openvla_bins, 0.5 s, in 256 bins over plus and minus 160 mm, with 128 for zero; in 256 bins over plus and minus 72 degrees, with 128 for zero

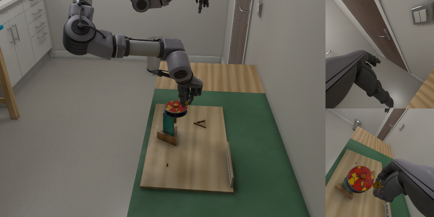R 89 -25 1233, 0 85 53, 47 -47 75, 17, tips 15 29 124, 22 62 125, 5 59 125, -12 42 56, -28 39 51. L 236 -590 1905, 6 83 56, -40 53 -74, 96, tips 15 12 123, 26 -105 124, 5 -106 125, -16 -106 122, -40 -102 103. Base. Camera 862, 0 -84 -54

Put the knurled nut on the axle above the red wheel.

110 112 146 128 112 117 5 128 128 128 128 128 128 128 128 128 128 128 128 128 128 128 128 128 128 128 128 128 255 128 128 128 128 128 128 128 128 128 128 128 128 128 128 128 128 128 128
